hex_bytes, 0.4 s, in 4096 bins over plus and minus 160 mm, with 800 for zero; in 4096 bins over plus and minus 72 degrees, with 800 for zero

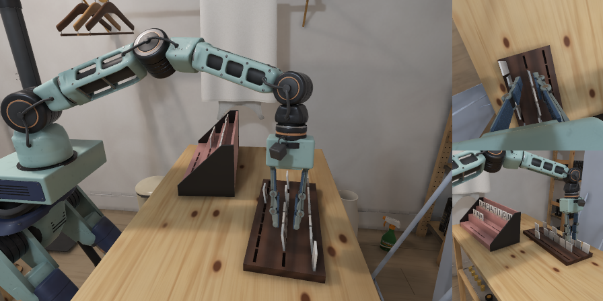R 124 385 529, -3 98 -18, -97 1 23, 31. Base. Camera 482, -1 38 92, 100 3 0

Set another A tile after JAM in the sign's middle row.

7F380183D800800800C67800800800
